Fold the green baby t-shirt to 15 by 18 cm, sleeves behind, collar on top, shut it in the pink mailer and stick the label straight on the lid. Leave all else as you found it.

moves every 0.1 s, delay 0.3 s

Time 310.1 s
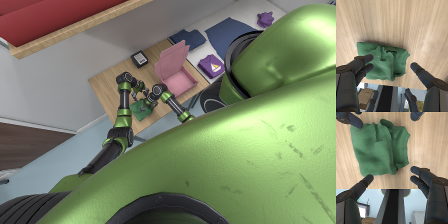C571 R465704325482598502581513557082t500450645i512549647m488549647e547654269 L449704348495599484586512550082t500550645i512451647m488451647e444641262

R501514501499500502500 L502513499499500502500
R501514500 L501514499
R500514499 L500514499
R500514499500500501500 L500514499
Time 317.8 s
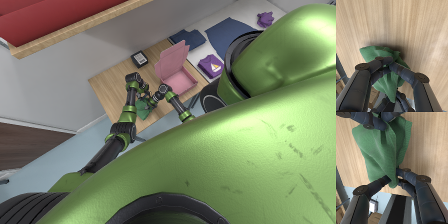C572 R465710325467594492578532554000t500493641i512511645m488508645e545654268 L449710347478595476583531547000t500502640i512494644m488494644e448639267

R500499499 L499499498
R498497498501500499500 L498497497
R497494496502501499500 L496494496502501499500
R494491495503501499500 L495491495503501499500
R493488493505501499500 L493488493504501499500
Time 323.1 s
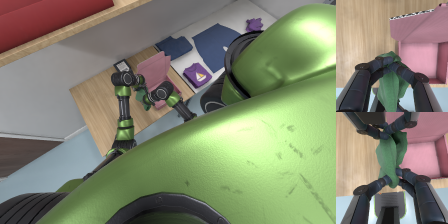C572 R472672329473588539582500557000t500494641i512510645m488508645e558652260 L456672351484596522587503550000t500502640i512494644m488494644e449648247

B501440500
B501444500
B500449500
B500455499
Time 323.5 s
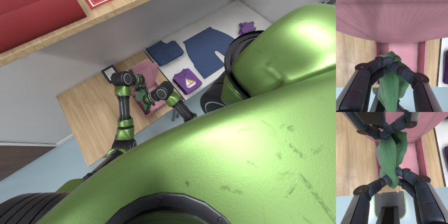C572 R468670330473588539582500557000t500494641i512510645m488508645e554649261 L452670352484596522587503550000t500502640i512494644m488494644e444646248

B500462499
B500469500
B500477500
B500486500
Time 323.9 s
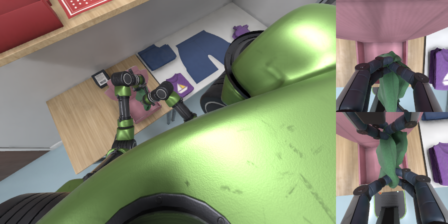C572 R465672327473588539582500557000t500494641i512510645m488508645e554651259 L450672349484596522587503550000t500502640i512494644m488494644e445648246

hold
hold
hold
hold
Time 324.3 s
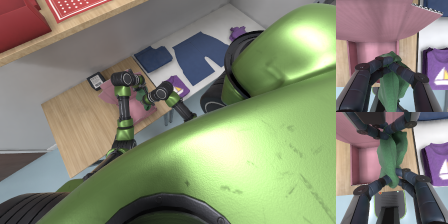C572 R467672329473588538582500558000t500494641i512510645m488508645e556652262 L451672351484596522586503551000t500502640i512494644m488494644e447648248

L502499500
hold
hold
hold
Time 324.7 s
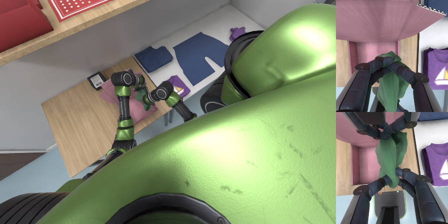C571 R468671331473588539582500557000t500494641i512510645m488508645e558650264 L453671353484596522587503550000t500502640i512494644m488494644e449647251

hold
hold
hold
hold
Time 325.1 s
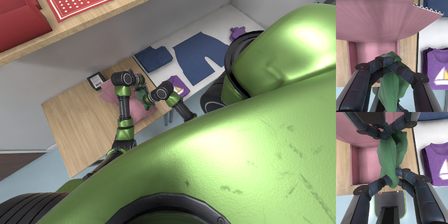C572 R468672329473588538582500558000t500494641i512510645m488508645e557652263 L452672351484596522586503551000t500502640i512494644m488494644e448648249

hold
hold
R502499501501500500500 L502499501501500500500
R504499503 L505499503
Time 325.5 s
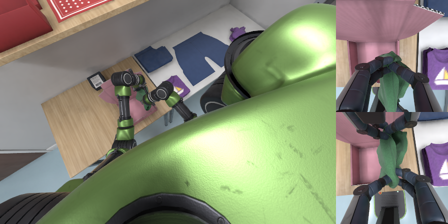C571 R468672329473588538582500558000t500494641i512510645m488508645e557652263 L452672351484596522586503551000t500502640i512494644m488494644e448648249

R508498506503500500500 L508498506502500499500
R511498509504500499500 L511498509503500499500
R514498512505500499500 L514498512505500499500
R516499515505499499500 L516498514506500499500
